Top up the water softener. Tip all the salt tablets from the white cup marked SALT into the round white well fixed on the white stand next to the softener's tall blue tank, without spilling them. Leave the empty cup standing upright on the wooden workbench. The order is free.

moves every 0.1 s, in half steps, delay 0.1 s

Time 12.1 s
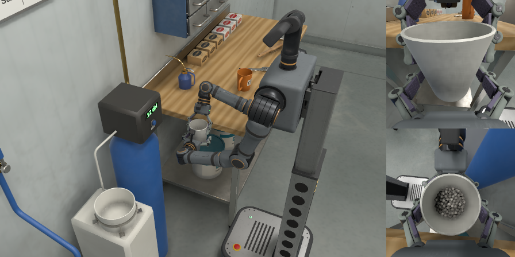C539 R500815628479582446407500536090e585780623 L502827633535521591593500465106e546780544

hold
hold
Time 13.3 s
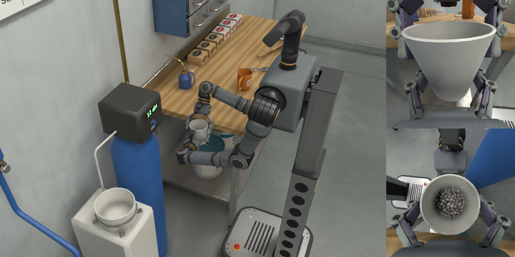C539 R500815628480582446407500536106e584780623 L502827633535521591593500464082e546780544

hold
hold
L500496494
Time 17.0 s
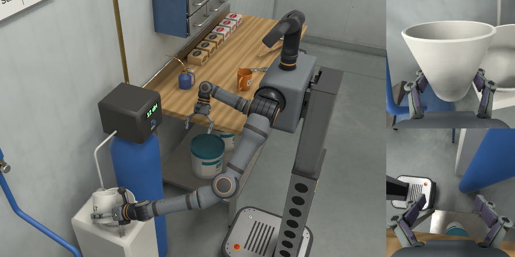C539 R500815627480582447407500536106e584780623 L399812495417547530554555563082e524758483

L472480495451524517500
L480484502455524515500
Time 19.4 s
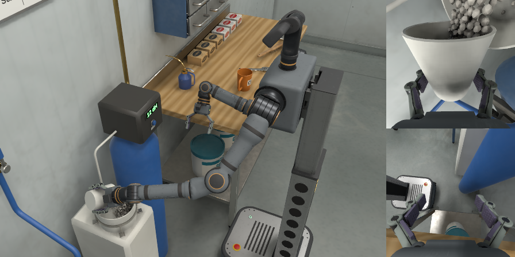C539 R500815627480582447407500536106e584780623 L390805509416547528517571431082e518760492

L509488513484510506500
hold
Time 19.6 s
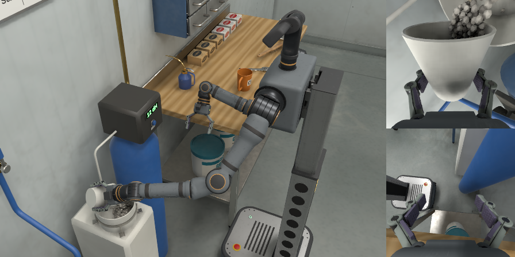C539 R500815627480582446407500536106e584780623 L391804510416547528512566426082e519760491

L505494503
hold
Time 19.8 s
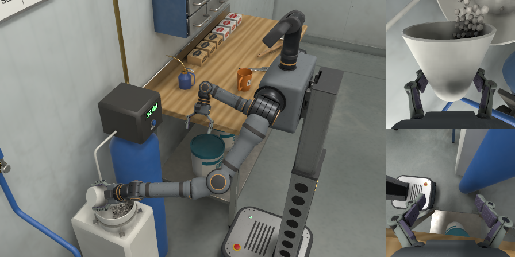C539 R500815627480582447407500536106e584780623 L391804511416547528511564424082e519760491

hold
hold
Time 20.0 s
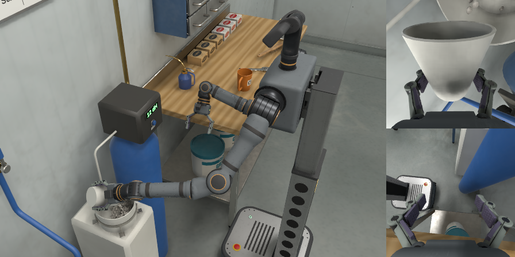C539 R500815627480582447407500536106e584780623 L391804511416547528510564424082e519760491

L503496503
L504496505
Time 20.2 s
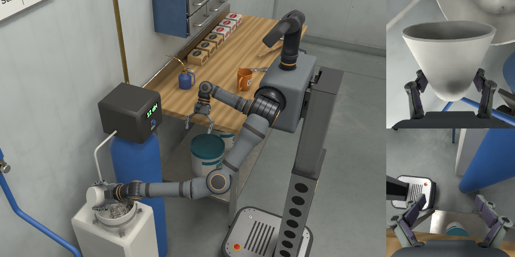C539 R500815627480582447407500536106e584780623 L391804511416547528510564424082e519760491

hold
hold
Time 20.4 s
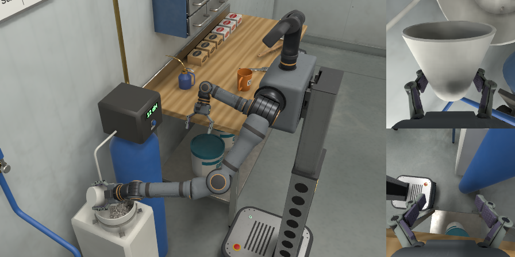C539 R500815627480582447407500536106e584780623 L391804511416547528510564424082e519760491

hold
hold
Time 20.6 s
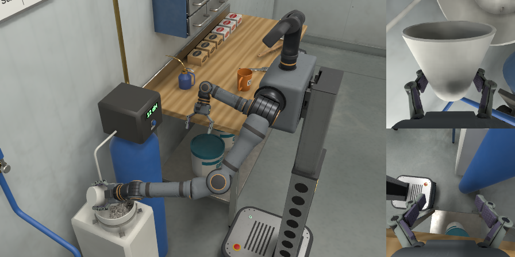C539 R500815627480582447407500536106e584780623 L391804511416547528510564424082e519760491

hold
hold
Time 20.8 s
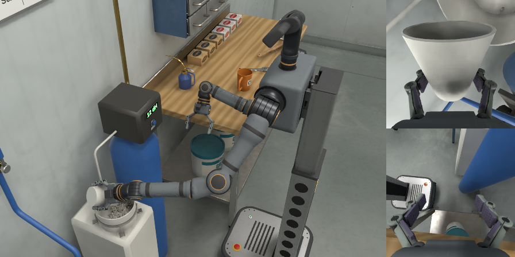C539 R500815627480582447407500536106e584780623 L391804511416547528510564424082e519760491

hold
L504490502502500499500
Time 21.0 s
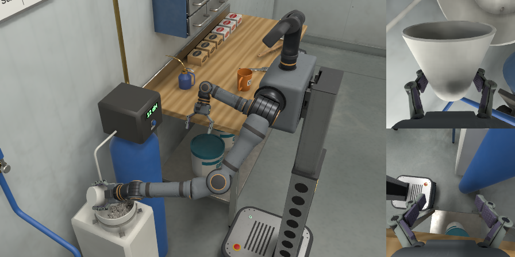C539 R500815627480582447407500536106e584780623 L391804511416547528510564424082e519760491

L505486503506498498500
L512476508514498495500
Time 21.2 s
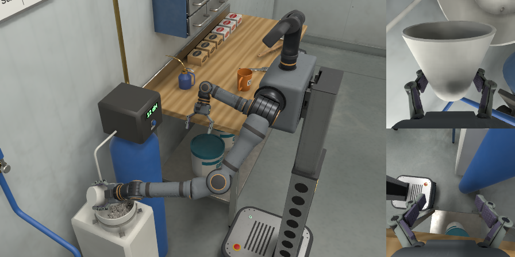C539 R500815627480582447407500536106e584780623 L391804511416547528511565424082e519760491

L522470516525500492500
L532470525533504489500
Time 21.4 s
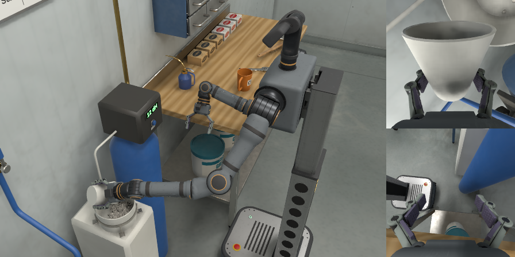C539 R500815627480582446407500536106e584780623 L392802512417547529512568427082e520760490

L544474536541510486500
L558482545546516483500
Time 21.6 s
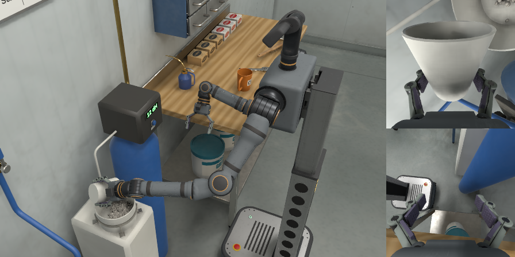C539 R500815627480582446407500536106e584780623 L395800514419546535514574434082e521759488

L569490551549520481500
L581498556553522475500
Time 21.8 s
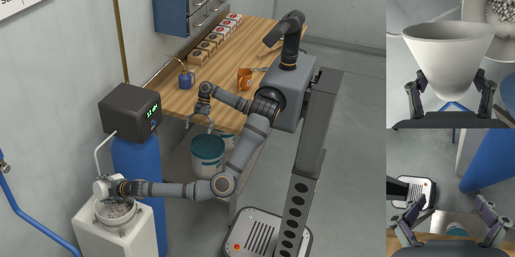C539 R500815627480582446407500536106e584780623 L399799518423545544516581444082e523758484

L591504561553524469500
L602510568555526463500
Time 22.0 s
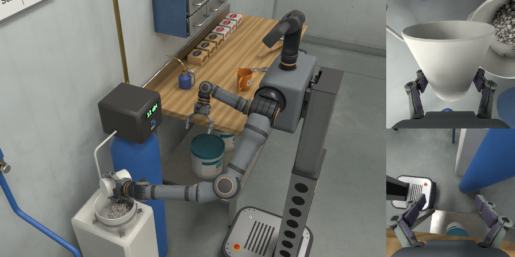C539 R500815627480582446407500536106e584780623 L406799522429543555519588456082e525757482

L610516571555526457500
L616522574554526450500
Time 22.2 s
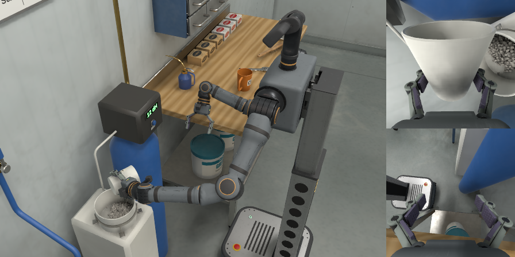C539 R500815627480582446407500536106e584780623 L414800528438541566526591468082e527757479

L620526576552526447500
L621530577546524444500
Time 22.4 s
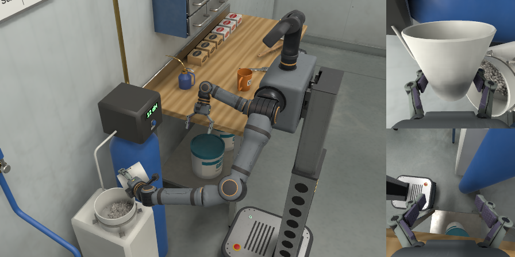C539 R500815627480582446407500536106e584780623 L423803534448539576538590480082e530757478

L621532577542522442500
L620532579537522439500
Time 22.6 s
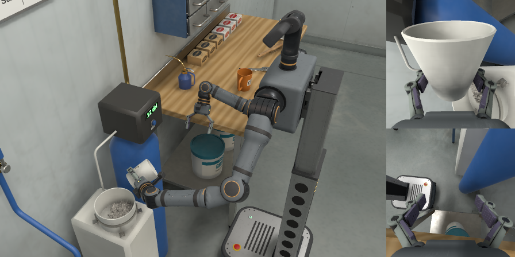C539 R500815627480582446407500536106e584780623 L433806540459535584551585489082e532759479

L619532582533520437500
L618534586527520437500
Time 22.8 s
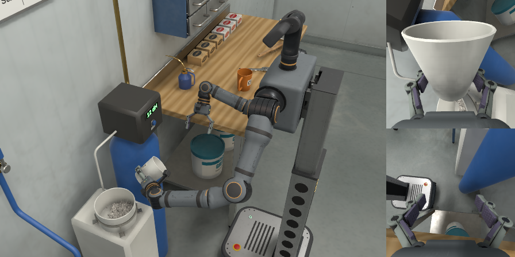C539 R500815627480582447407500536106e584780623 L443808546470532590564576494082e535761480

L617534589524520436500
L614534594520520438500
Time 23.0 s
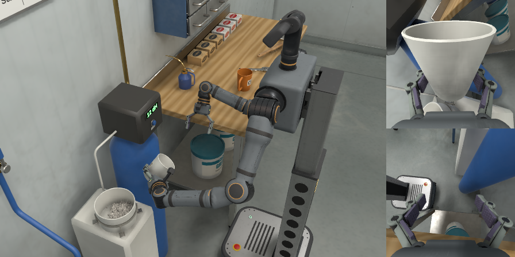C539 R500815627480582447407500536106e584780623 L452811553480530593577564496082e537765483

L610534598515518439500
L608532605510518441500
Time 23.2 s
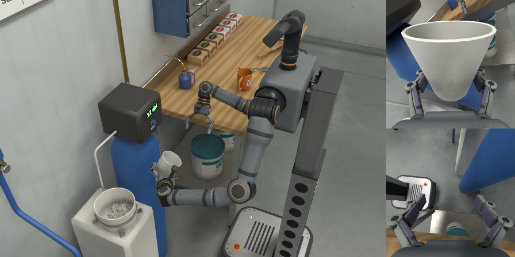C539 R500815627480582447407500536106e584780623 L461815561491527596587549495082e540768487

L605532610507518444500
L600530620505520448500
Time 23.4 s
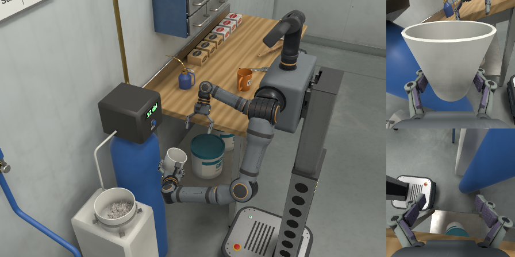C539 R500815627480582447407500536106e584780623 L470818569499525597594534492082e542772492

L595528627503520452500
L588526633500520460500
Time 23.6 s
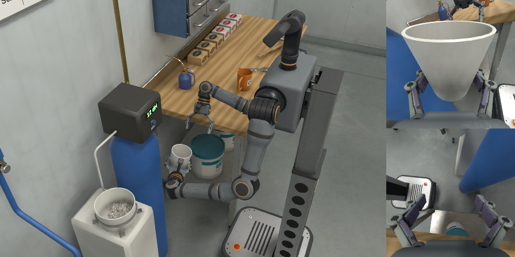C539 R500815627480582447407500536106e584780623 L478820579508522597597520487082e545776499

L582524639496520469500
L573518644497522479500
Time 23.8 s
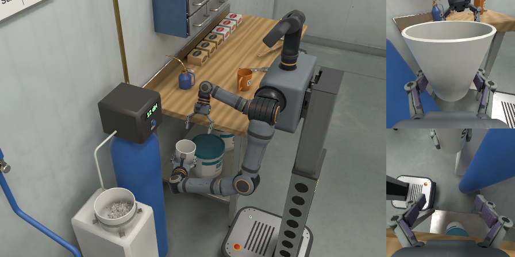C539 R500815627480582447407500536106e584780623 L485823590516521597598509482082e547780507

L567516646497522487500
L561510646496522493500
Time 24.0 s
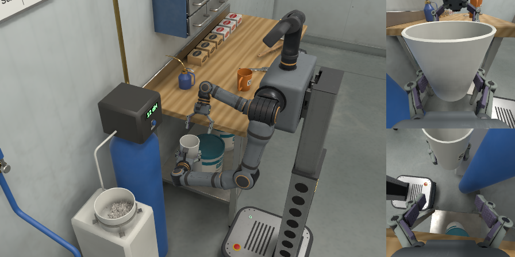C539 R500815627480582447407500536106e584780623 L491825602523520595597502476082e548782517

L554508641497520497500
L546502622499516498500
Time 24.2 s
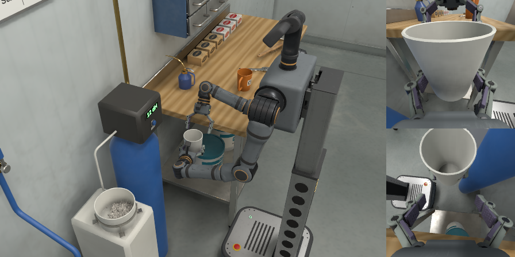C539 R500815627480582447407500536106e584780623 L496826614529520594596500471082e548782527

L537500600
L527498570498506501500
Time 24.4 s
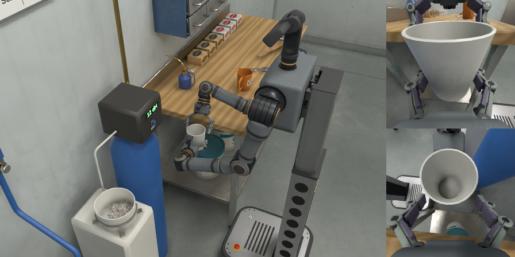C539 R500815628480582447407500536106e584780623 L499827624533520592594500466082e547782536

L518498548
L511498528
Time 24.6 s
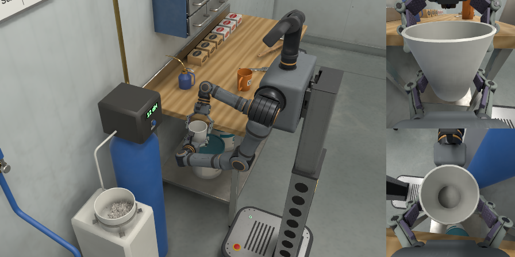C539 R500815628480582446407500536106e584780623 L501827630534521592594500465082e546781541

R502498499500500500471 L507498517
hold
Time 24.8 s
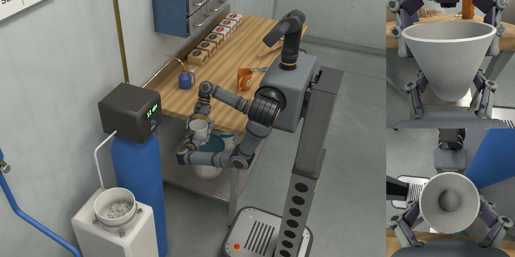C539 R500815628480582446407500536106e584780623 L502827632535521591593500465082e546780543

hold
hold
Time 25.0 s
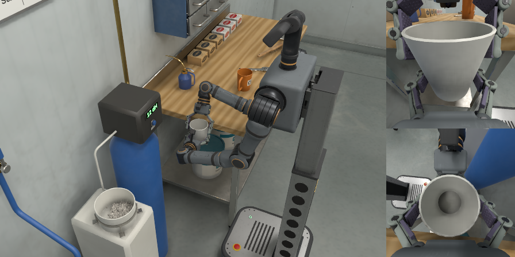C539 R500815628480582446407500536103e584780623 L502827633535521591593500464082e546780544

hold
hold
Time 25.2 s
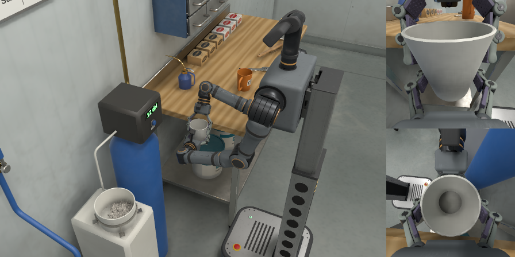C539 R500815628480582446407500536091e584780623 L502827633535521591594500465082e546780544

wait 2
L504496499501500502524
hold
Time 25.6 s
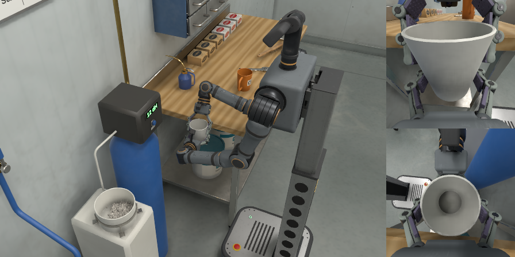C539 R500815628480582446407500536090e584780623 L502827633535521591594500465082e546780544

hold
hold
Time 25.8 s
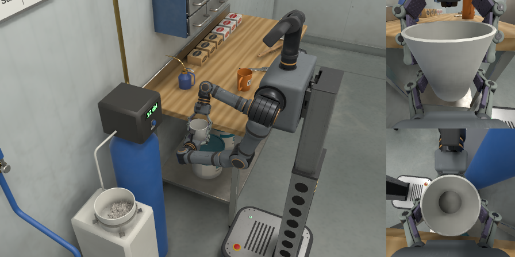C539 R500815628480582446407500536090e584780623 L502827633535521591594500465084e546780544

L502498499
hold
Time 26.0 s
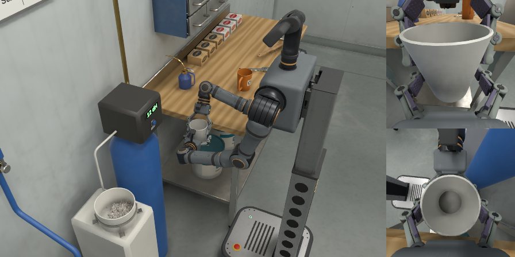C539 R500815627480582446407500536090e584780623 L502827633535521591594500465104e547780544

hold
hold
R503498500 L500498497
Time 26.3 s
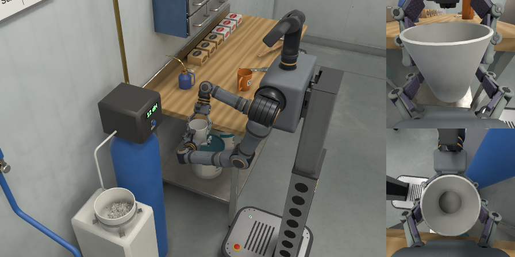C539 R500815628480582446407500536090e584780623 L502827633535521592594500465106e547780544

R504498505 L498496491
R502492511500502500500 L494494481
R500484518500506500500 L491492468
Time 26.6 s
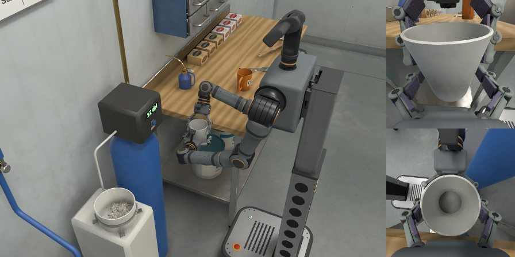C539 R500815628480582446407500536090e584780623 L502827633535521592594500465106e546780543

R489468523500512500500 L486488457
R477450525500520500500 L482486444
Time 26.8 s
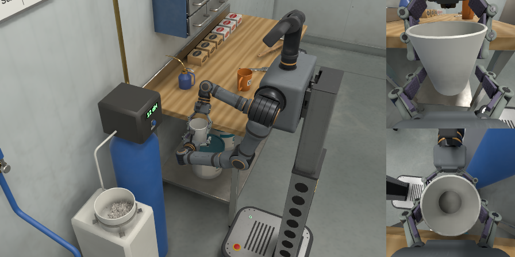C539 R500814629479582447407500537090e585780625 L501826631535521592594500465106e547781542

R461426529500528500500 L480484441
R445406532501538502500 L481486442
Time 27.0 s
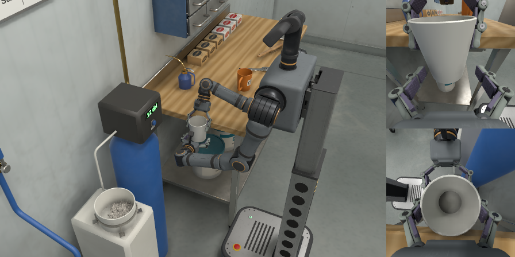C539 R499811631477582448409500541090e584780626 L500825626534521592594500465106e546781539

R439392543501546502500 L483488454
R444388557501550502500 L489492467
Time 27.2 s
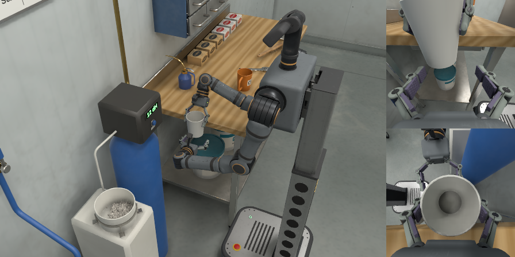C539 R495804634472582450413500550090e581779628 L498824621534521591594500465106e546782536

R472400580500544500500 L494494478
R515422602498528501500
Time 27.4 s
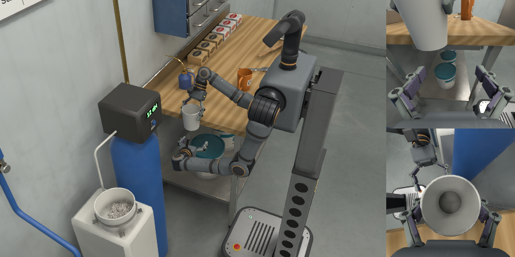C539 R489795638465582455421500562090e577777630 L496823618534521592594500465106e546782533

R556450610498508501500
R589472608498490501500
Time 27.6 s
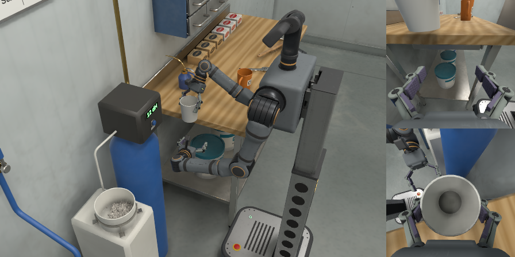C539 R488788646460582459428500570090e577776637 L496823617535521592594500465106e545782532

R607488598500478500500
R618498586500468500500
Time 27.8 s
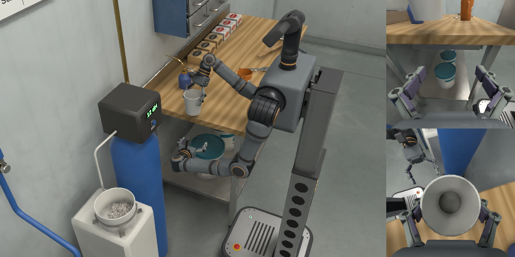C539 R494784655460582459428500569090e583775649 L496823617535521591594500465106e545782532

R620510576500462500500
R619524566500460500500
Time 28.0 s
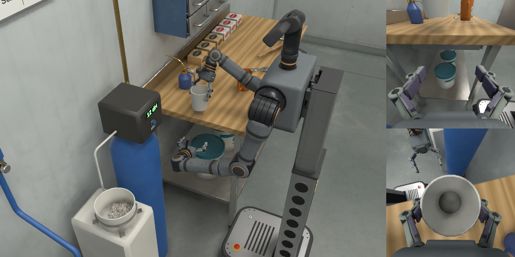C539 R504784663463582456423500564090e592773660 L496823617535521591594500465106e545782532

R603538551499464498500
R576550535499474498500
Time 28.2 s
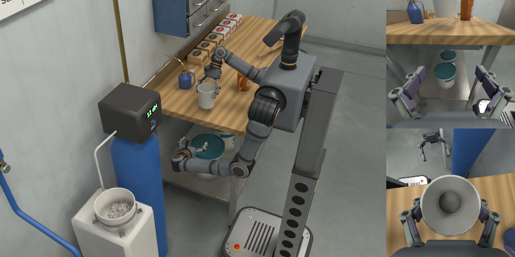C539 R513786669468582452416499555090e602769668 L496823617535521591593500465106e545782532

R546548519499484498500
R522538507502492499500
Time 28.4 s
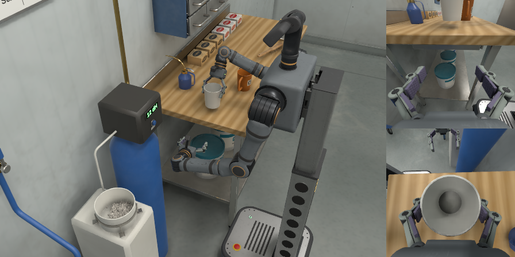C539 R521789673473582449412500547090e609766672 L496823617535521591593500465106e545782532

R508524501
R503514497
